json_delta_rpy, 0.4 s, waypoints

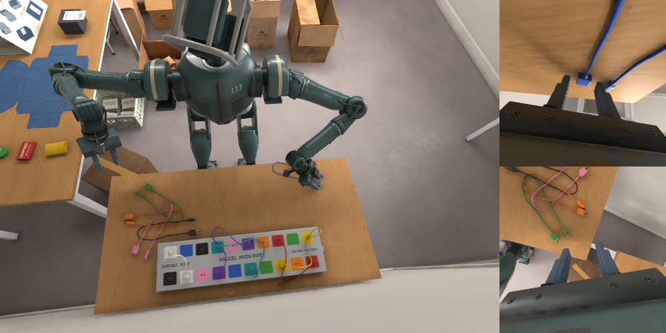R 318 -401 262, 36 -14 -92, 51 -80 32, 43. L 366 403 22, 23 60 -76, -93 37 1, 42. Base. Camera 711 19 1045, -40 8 -91, 10 99 4

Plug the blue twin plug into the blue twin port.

{"right": {"position": {"x": -0.5, "y": 0.0, "z": 0.6}}, "left": {"position": {"x": 0.0, "y": 0.0, "z": -8.0}, "rotation": {"roll": 1.6, "pitch": -0.3, "yaw": 0.0}}, "base": {"forward": 0.1, "left": 0.4, "turn_left": 0.0}}
